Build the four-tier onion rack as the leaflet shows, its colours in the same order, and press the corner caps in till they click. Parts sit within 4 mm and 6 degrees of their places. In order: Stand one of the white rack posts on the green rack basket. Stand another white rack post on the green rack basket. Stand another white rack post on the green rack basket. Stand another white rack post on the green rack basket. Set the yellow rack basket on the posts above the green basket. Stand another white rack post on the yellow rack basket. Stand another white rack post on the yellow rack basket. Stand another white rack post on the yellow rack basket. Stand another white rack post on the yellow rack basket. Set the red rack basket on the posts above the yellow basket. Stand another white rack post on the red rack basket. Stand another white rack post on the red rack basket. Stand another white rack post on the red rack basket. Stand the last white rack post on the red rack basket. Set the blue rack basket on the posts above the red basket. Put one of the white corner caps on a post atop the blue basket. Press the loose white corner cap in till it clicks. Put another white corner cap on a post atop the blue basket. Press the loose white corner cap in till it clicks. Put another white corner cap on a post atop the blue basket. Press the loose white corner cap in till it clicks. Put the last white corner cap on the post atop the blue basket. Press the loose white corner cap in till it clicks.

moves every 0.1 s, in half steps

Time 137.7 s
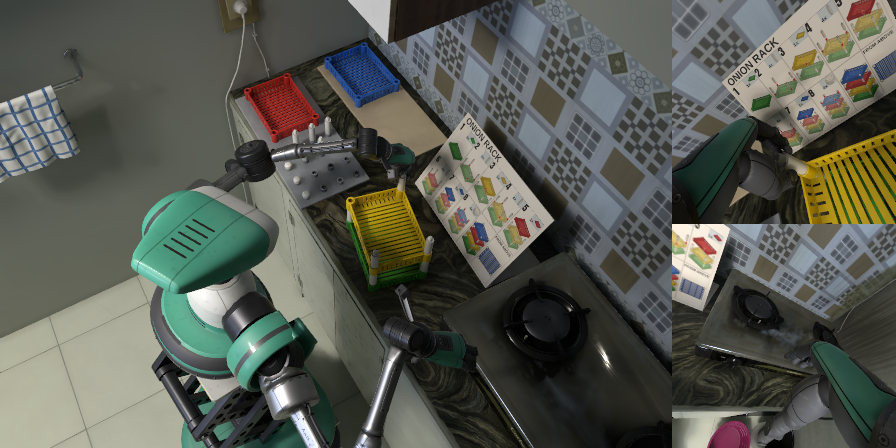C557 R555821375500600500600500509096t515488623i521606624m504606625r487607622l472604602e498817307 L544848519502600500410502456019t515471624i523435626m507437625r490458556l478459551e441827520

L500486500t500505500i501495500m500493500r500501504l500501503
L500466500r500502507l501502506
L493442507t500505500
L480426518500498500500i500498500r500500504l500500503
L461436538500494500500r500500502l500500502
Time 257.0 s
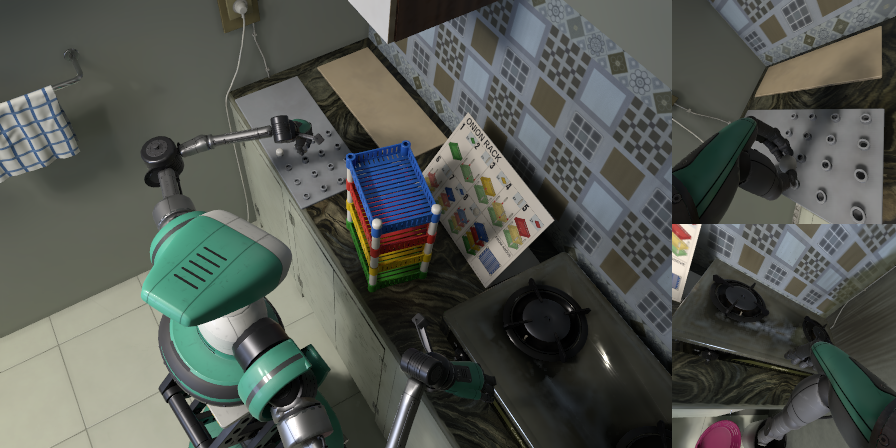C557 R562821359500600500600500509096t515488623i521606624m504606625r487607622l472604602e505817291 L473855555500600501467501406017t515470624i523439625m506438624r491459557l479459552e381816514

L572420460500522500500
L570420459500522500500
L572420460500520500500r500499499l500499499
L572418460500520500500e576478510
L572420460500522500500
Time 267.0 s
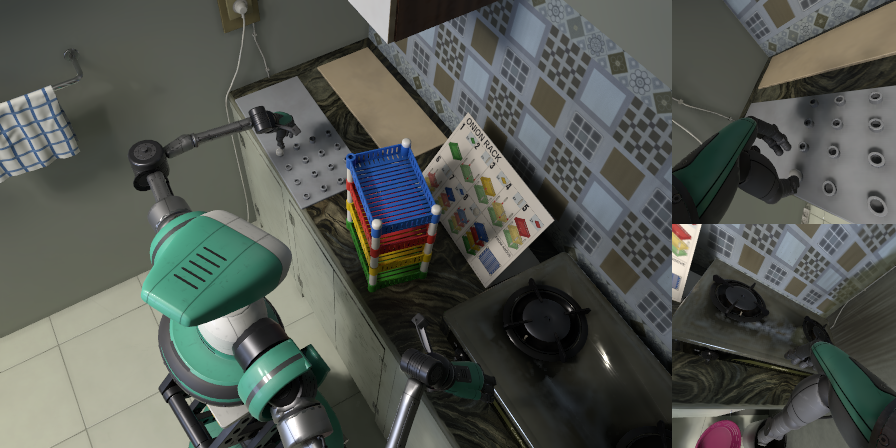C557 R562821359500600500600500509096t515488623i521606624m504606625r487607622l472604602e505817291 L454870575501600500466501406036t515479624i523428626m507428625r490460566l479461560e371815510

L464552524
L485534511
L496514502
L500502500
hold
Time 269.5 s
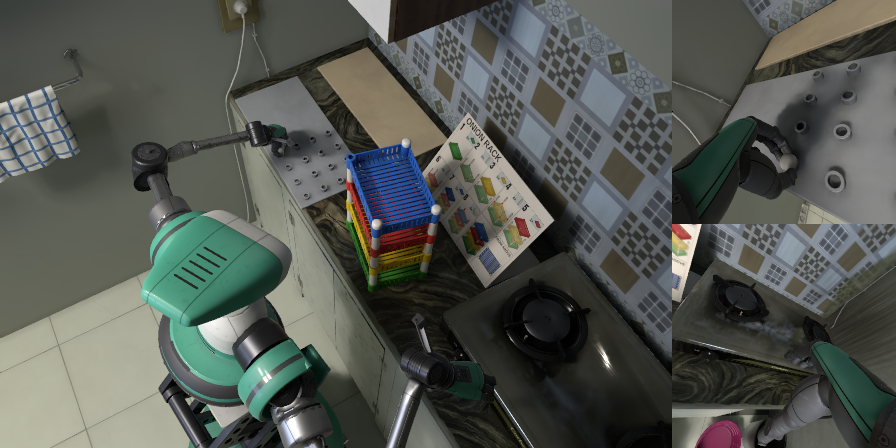C557 R562821359500600500600500509096t515488623i521606624m504606625r487607622l472604602e505817291 L449887578501600501470501405017t516469623i523435625m506437625r490460563l479461557e371817510

L500496500r500500497
L498478499l500500498
L500454497t500487496r500500497l500500498
L507428490500502500500
L518412478500506500500r500499497l500499498
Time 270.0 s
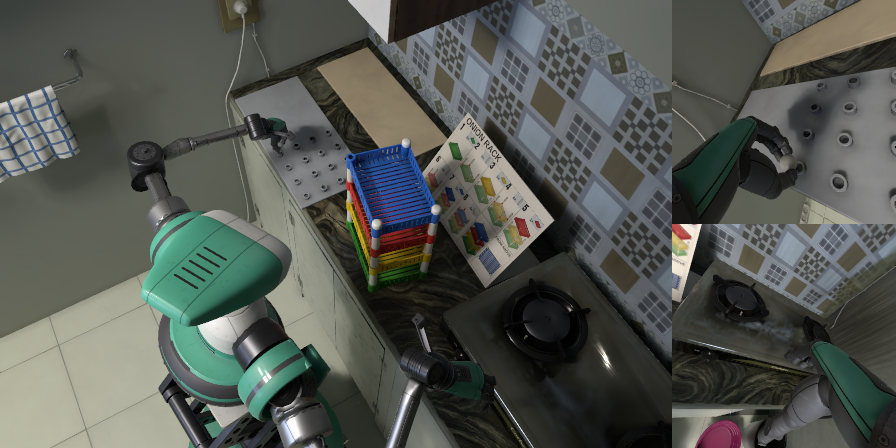C557 R562821359500600500600500509096t515488623i521606624m504606625r487607622l472604602e505817291 L450876577501600501469501405017t516470624i523436625m506438625r490460559l479460554e370815509

L528408464499512502500
L538414449499516502500t500485495i499506498m500509496r500499498l500499498
L546418442500518500500t500483495i499507498m500510496r500499498
L547420440500518500500t500481493i499509497m500511495
L547422440499518502500r500499499l500499499
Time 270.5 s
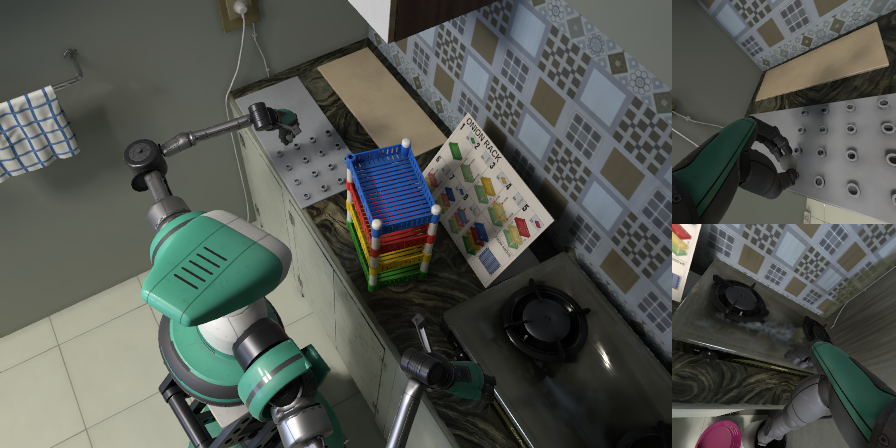C557 R562821359500600500600500509096t515488623i521606624m504606625r487607622l472604602e505817291 L461854564500600501456501410017t516469624i523436624m506438625r490458556l478459551e370813509

L549422441500518500500t500480493m500512495r500498499
L550422440500518500500i499509498
L548422438500518500500t500484495i499507498m500510496e538496519
L547422440499518502500t499487497i499506499m500509497e543492518
L547420440500518500500
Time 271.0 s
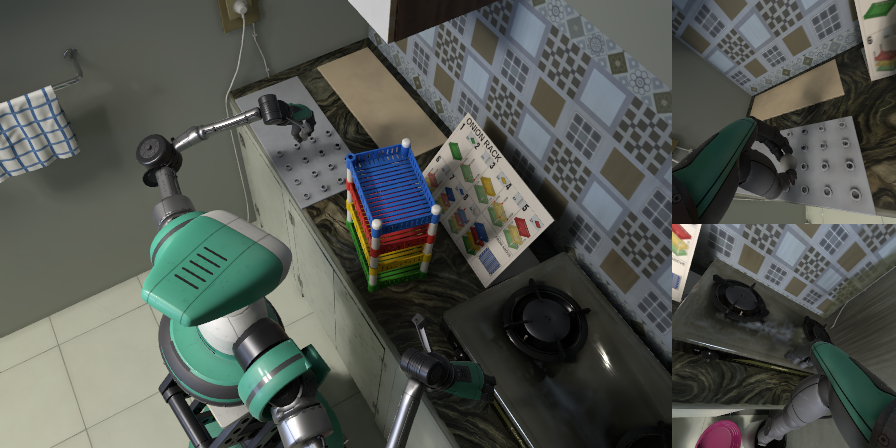C557 R562821359500600500600500509096t515488623i521606624m504606625r487607622l472604602e505817291 L474833548500600501442501419017t515470624i523437625m506438625r490457556l478458551e379813513

L547420440498518499500t499486496
L547422440498518499500
L547422440499518502500t500485495i499505498
L548422438499518502500
L548420438500518500500e573468507
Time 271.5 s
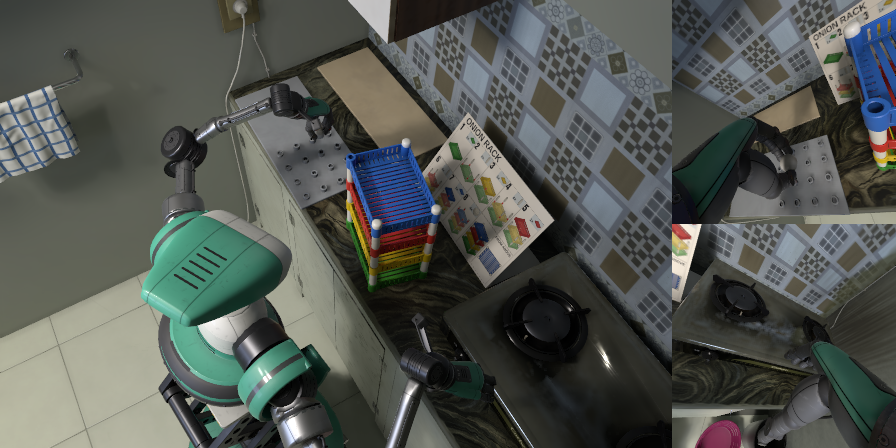C557 R562821359500600500600500509096t515488623i521606624m504606625r487607622l472604602e505817291 L487812532500600500429500430017t514470624i523437625m507438625r490457556l478458551e395810518

L550422440500518500500
L549428437500518500500
L553438432500518500500
L558460428500516500500
L558482428500516500500t501486496
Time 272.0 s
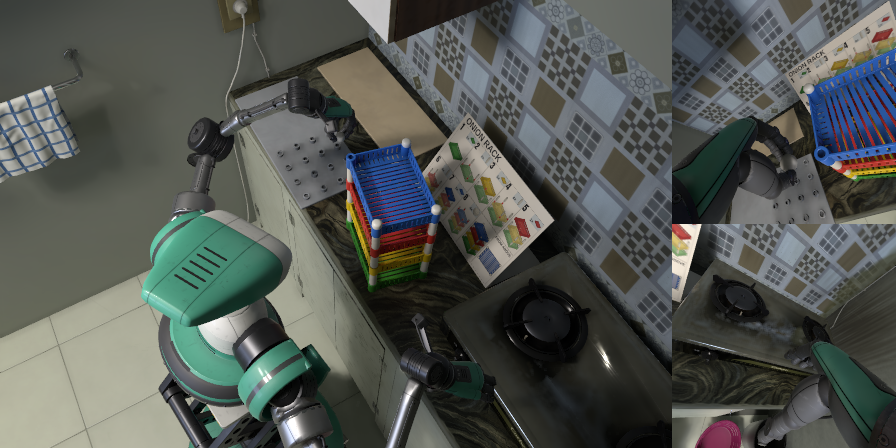C557 R562821359500600500600500509096t515488623i521606624m504606625r487607622l472604602e505817291 L501797515500600501419500442017t514470624i523437625m507438625r490457556l478458551e415801517

L542504447500512500500
L526516470
L511516488
hold
hold
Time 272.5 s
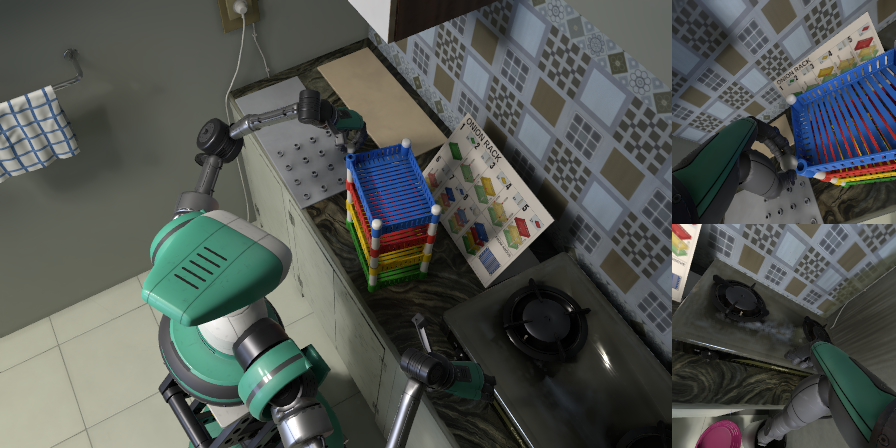C557 R562821359500600500600500509096t515488623i521606624m504606625r487607622l472604602e505817291 L507800509500600501417500445017t515470624i523437625m507438625r490457556l478458551e421801516

hold
L500512500
L501524498e485506504
L501528498e485506504
L498522499e490508503
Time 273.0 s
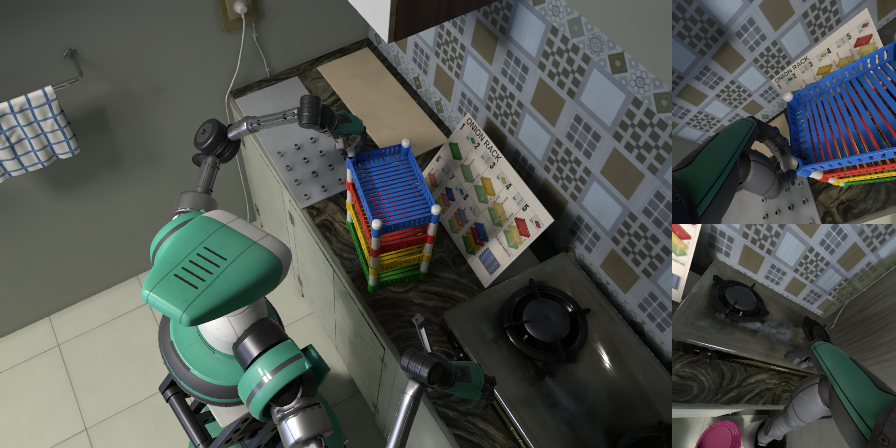C557 R562821359500600500600500509096t515488623i521606624m504606625r487607622l472604602e505817291 L507804509500600501417500445017t515470624i523437625m507438625r490457556l478458551e419802517

L498520499
L500514500
L500510500
hold
Lt501483495i499506499m499510496
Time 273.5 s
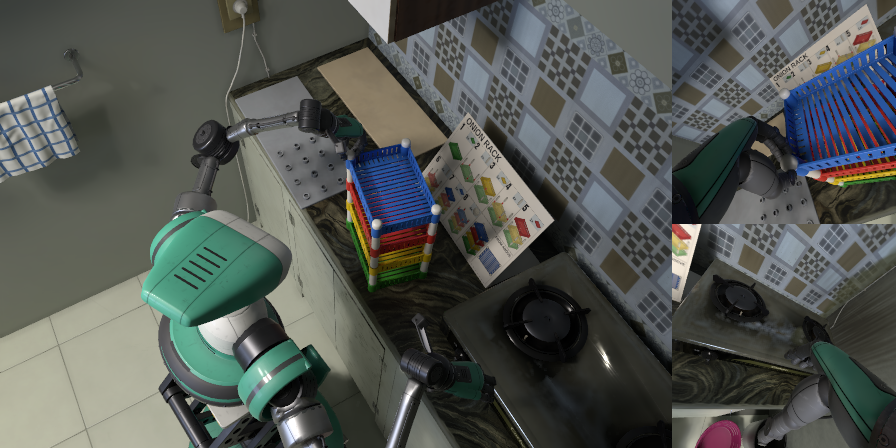C557 R562821358500600500600500509096t515488623i521606624m504606625r487607622l472604602e505817291 L507806509500600501417501445017t515470624i523437624m506439625r490457556l478458551e418804517

Lt502481494i499507498m499511495
Lt502479493i499508498m499512494
L502502501
Lt501484495i499506498m500509496
L502502501t500495498i500502499m500503499
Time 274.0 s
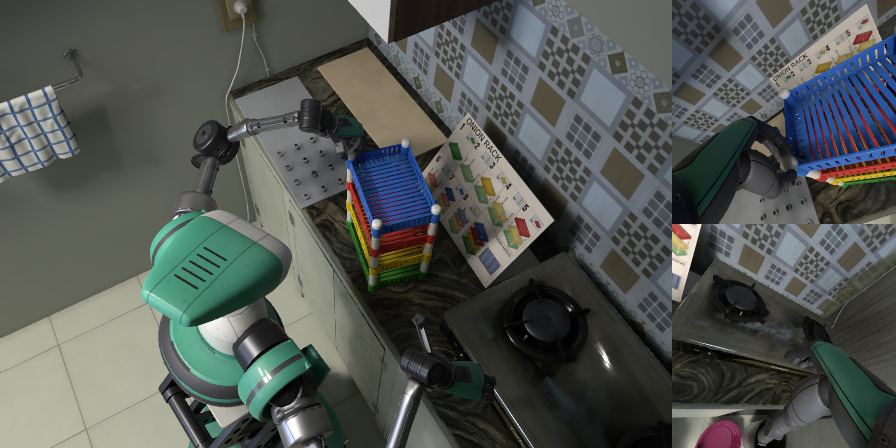C557 R562821359500600500600500509096t515488623i521606624m504606625r487607622l472604602e505817291 L507807509500600501417500445017t515470624i523437625m506439624r490457556l478458551e418804517

Lt500501500i500499500m500499500
Lt500501500i500498500m500498500
Lt500501500i500497500m500497500
Lt500502500i500497500m500497500
Lt500504500i500495501m500495501
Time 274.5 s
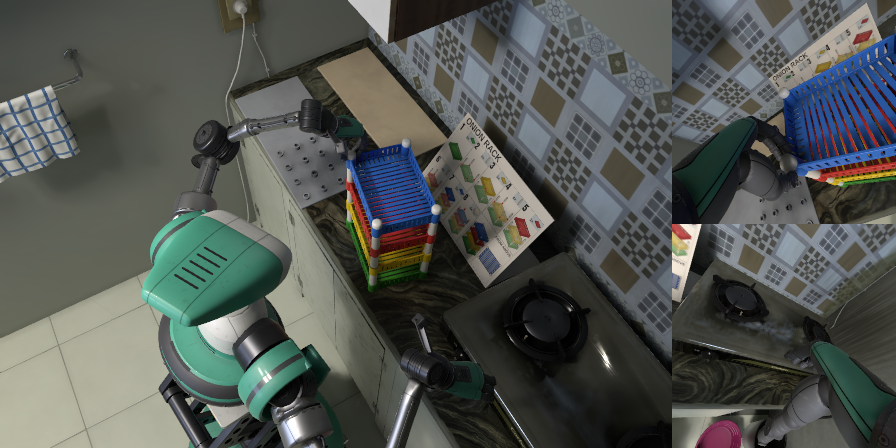C557 R562821359500600500600500509096t515488623i521606624m504606625r487607622l472604602e505817291 L507807509500600501417500445023t515473624i523434625m506436624r490457556l478458551e418804517

L500498500t500503500
Li500497500m500498500
hold
L500498500
L500488500
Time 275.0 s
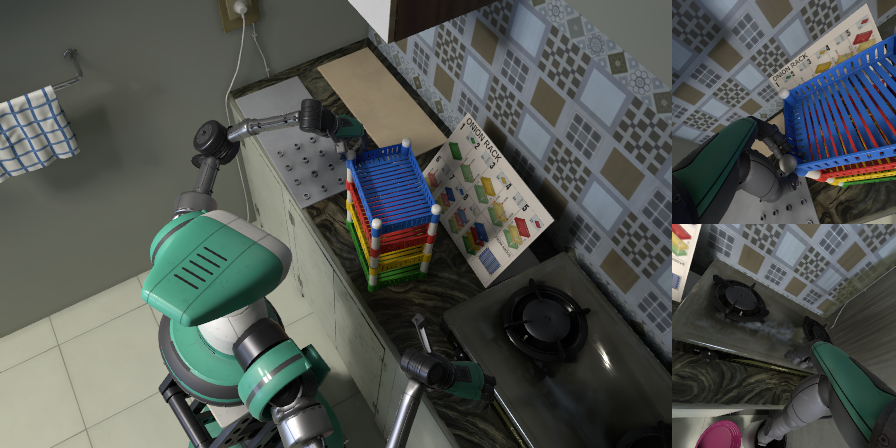C557 R562821359500600500600500509096t515488623i521606624m504606625r487607622l472604602e505817291 L507807509500600501417500445029t515476624i523430625m506433625r490457556l478458551e418804517

L500480500t500498500i500500501r500503510l501503509
L498476499i500499500
L498480499t501490498i500503499m500503499r500502507l501502506
L500486500t500499500i500503500m501500500r500500503l500500502
Lt500494499i500504500m500502500r499500500
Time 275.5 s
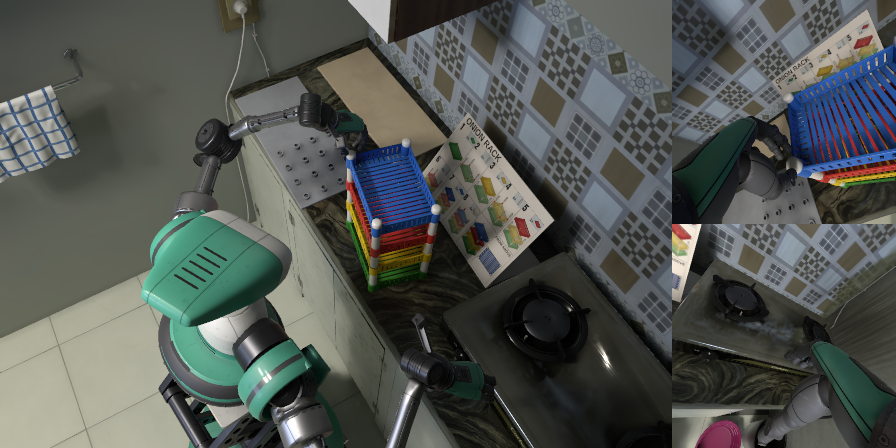C557 R562821359500600500600500509096t515488623i521606624m504606625r487607622l472604602e505817291 L507802509500600501417500445022t516470623i523432625m506434624r490460565l479461559e420802517

Lt499504501i500499501m500499501r500500501l500500501
Lt500501500i500499500
Lt500494499i500503499m500504499r500500499l501500499
Lt500497500i500505500m500504500r500500501l501500500
Lt500498501i500505501
Lt500500501i500502501m500503501r500500501l500500501
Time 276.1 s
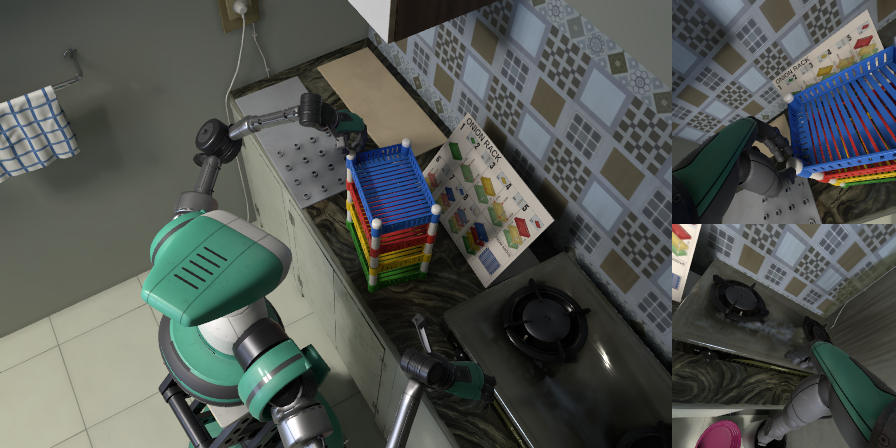C557 R562821359500600500600500509096t515488623i521606624m504606625r487607622l472604602e505817291 L507802509500600501417500445016t515468624i523437626m506438625r490460566l479461559e420802517

Lt500498501i500505500m500503501
Lt500497499i500503499m500501499
Lt501488497i499508498m500505498r500500498l500500498
L500502500t500498500i500501500m500502500r500500499l500500499
L500508500t501492498i500504499m500505499r500500498l500500498
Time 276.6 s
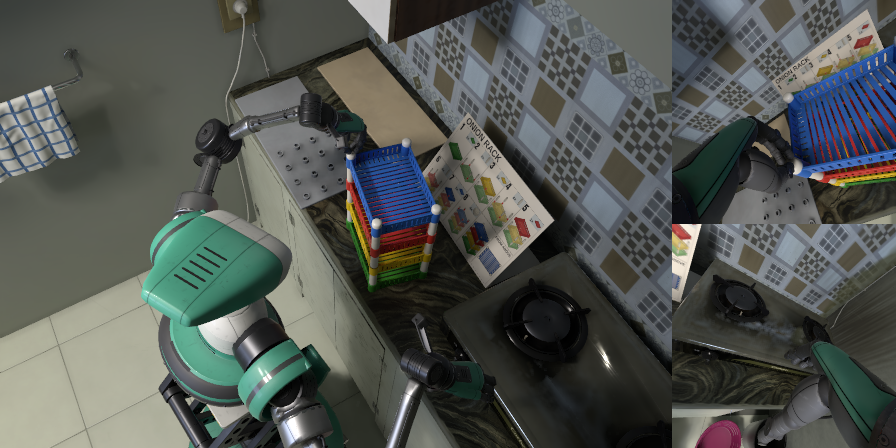C557 R562821359500600500600500509096t515488623i521606624m504606625r487607622l472604602e505817291 L507802509500600501417500445003t516461623i523443625m506443625r490460565l479461559e420802517

L499514502t499505502i501498501m500499501r500500501l500500501
L499518502
L500524500t499505501m500497501
L502530501t499504501
L502534501499502502500t500504501m501496503
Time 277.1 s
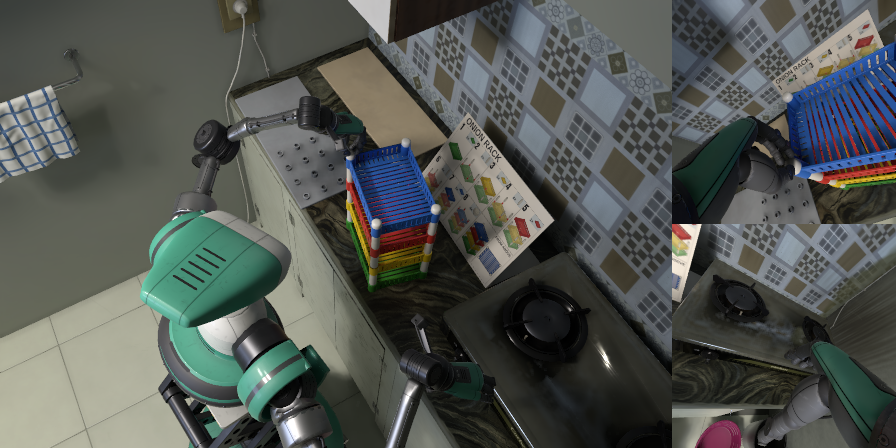C557 R562821358500600500600500509096t515488623i521606624m504606625r487607622l472604602e505817291 L507804509502600501417502445006t515463624i524441625m506443622r490460566l478461560e419803517

Lt500504501m501496504
L503532502t500505501m501495505
hold
Lm501494506
L502528501t500501501i500501500m501494504
